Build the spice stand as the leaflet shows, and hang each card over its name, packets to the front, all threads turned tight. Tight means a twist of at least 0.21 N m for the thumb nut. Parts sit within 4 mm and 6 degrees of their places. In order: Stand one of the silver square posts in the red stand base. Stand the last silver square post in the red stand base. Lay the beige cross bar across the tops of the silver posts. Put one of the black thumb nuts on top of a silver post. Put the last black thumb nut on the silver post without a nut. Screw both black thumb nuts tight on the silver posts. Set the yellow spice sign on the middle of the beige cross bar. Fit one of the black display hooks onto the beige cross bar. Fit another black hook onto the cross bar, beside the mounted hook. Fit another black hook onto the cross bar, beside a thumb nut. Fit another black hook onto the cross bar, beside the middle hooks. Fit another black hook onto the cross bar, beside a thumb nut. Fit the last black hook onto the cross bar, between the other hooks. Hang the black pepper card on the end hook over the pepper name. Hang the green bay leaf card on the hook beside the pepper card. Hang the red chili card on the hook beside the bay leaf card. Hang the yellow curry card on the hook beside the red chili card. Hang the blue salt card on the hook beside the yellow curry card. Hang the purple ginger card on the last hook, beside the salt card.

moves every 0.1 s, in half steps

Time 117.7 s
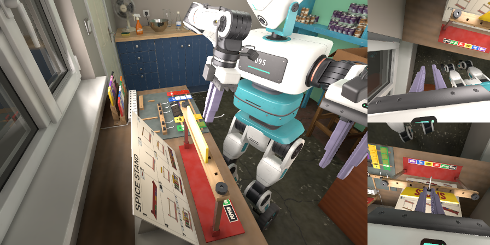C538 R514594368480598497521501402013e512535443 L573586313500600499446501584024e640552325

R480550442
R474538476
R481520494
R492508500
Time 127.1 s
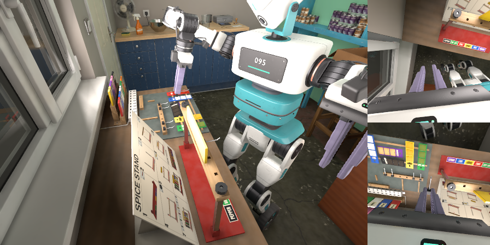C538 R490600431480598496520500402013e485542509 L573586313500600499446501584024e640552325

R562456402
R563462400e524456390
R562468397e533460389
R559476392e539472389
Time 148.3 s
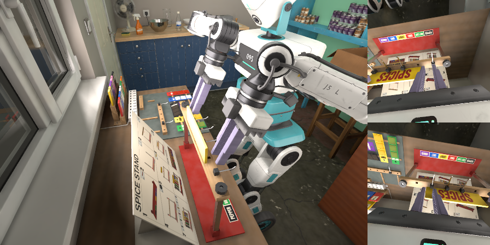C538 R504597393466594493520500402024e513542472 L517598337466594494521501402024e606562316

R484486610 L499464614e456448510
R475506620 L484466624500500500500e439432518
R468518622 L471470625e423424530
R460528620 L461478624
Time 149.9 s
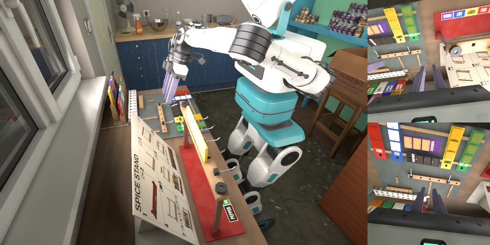C538 R468629484466594493521500402024e516568562 L478611431467594492521500402024e537539374

R453580585 L457598573e458558577
R458582577 L464604569e464566575
R463580566 L468610564e471572573
R475566543 L472612556e479574569
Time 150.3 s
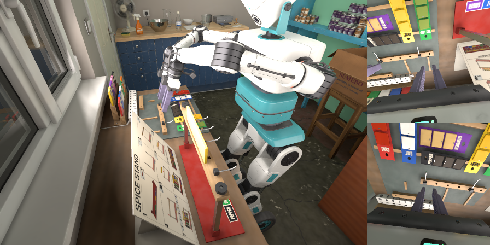C538 R458649504466594493520500402024e523575569 L469636449467594492521500402024e528553391

R488548520 L478604550e485574562
R496524505 L485582531e491562541
R500508500 L490558514e495548517
L494530500
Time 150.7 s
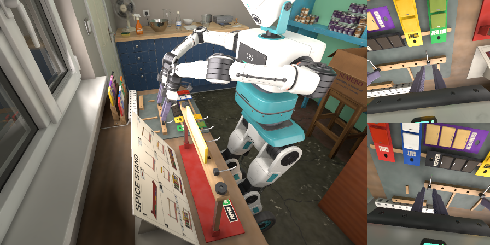C538 R456655506466594493520500402024e524576569 L466654457467594493521500402024e526567401

hold
L499502498
hold
hold
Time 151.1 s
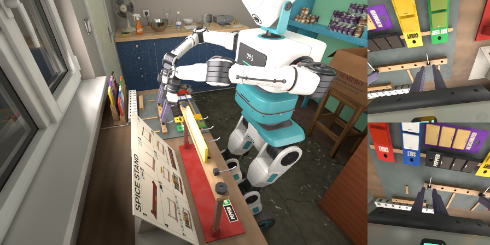C538 R456655506466594493520500402024e524576569 L466656457466594493521500402024e526568401

hold
hold
R499498498
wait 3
R499514502498500499500 L501512498
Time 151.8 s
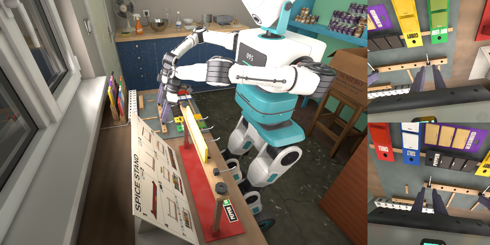C538 R456655506466594493520500402024e523576569 L466656457466594493521500402024e526568401

R501526502 L502524499
R501528502 L502526501
R500520500 L502520501
R500512500 L502510501
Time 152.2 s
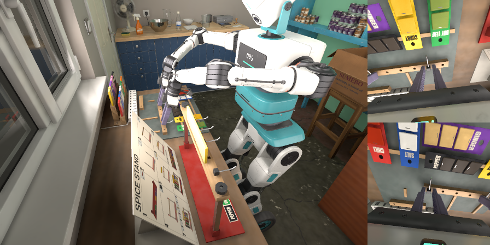C538 R456660506467594493520499402024e523578569 L466660457466594493521500402024e526571402

L502504501
hold
R500500500500500500476 L500500500500500500476
L500500500
hold
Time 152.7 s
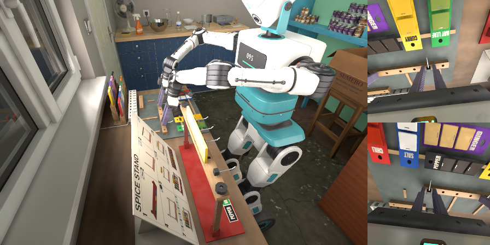C538 R456661506466594493520499402024e523578569 L467661457466594493521500402024e526571402

hold
hold
hold
hold
hold
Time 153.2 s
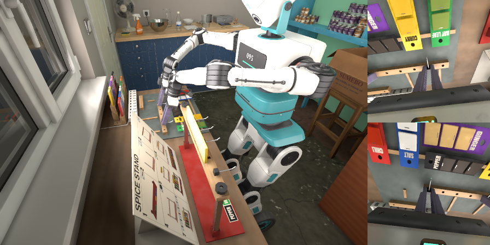C538 R456661506466594493520499402013e523578569 L467661457466594493521500402013e526571402

L501472498
R500496500 L502440494
R501474498 L510410478
R502448492 L520392460
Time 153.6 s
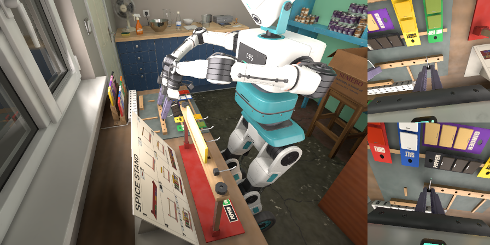C538 R456657506466594492520499402013e523577569 L468646454466594493521500402013e526564397

R515428469 L527382449
R529418442 L532384445
R536416425e467470470 L536388437e530428430
R539416422 L540392430e539430428
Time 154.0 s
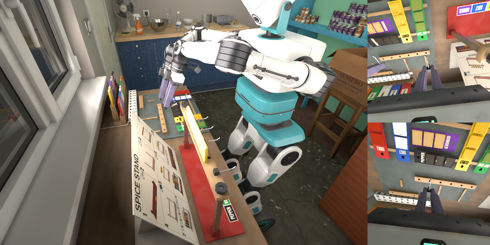C538 R462639493466594493520500402013e520573566 L475621441465594493521501402013e531548381

R542418418501500498500 L546396426e544440423
R545422415 L551402421e549448420
R548426412 L553410415e556456418
R548430410 L556418410e563466416
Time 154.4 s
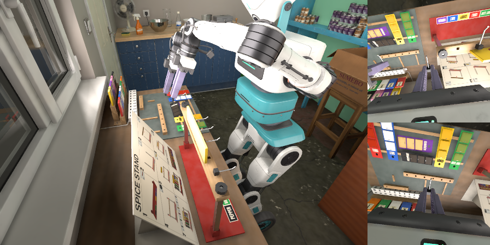C538 R472622474467594493520500402013e511565554 L486601424465594493521501402013e542536363

R549434408 L560428405e569476416
R551438406 L562436399e576484415
R554442403 L561444393
R555444401 L562456389
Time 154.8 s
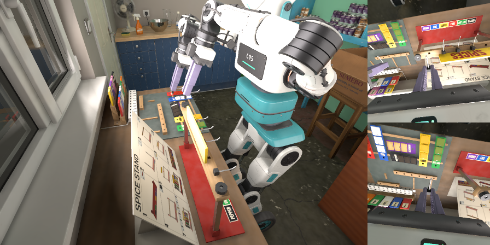C538 R482610456467594493520500402013e503555536 L498588405465594493521501402013e558533344

R555448401e487452397 L561470384498500499500
R555452399e497452393 L557482379
R556458397e504458391 L552498375
R554462395e512464389 L546514374
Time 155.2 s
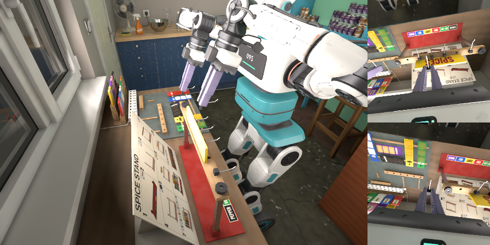C538 R494600434467594493520500402013e501545512 L510584379465593493520501402013e579541327

R551470392 L537532375
R547480391499498502500 L526546378
R527504397 L513558387
R506528410 L502564403
